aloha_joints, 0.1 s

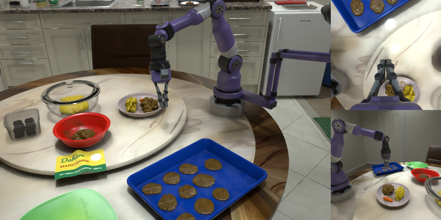R joints 15 17 96 -28 62 -51, 337 -19 107, 8 20 -98, 87 -48 -2, 1. Camera 943 660 567, -59 -65 -47, -73 68 -2
[0.265, 0.296, 1.683, -0.487, 1.084, -0.887, 0.02]

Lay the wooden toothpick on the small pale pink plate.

[0.419, 0.352, 1.626, -0.506, 1.096, -0.970, 0.03]
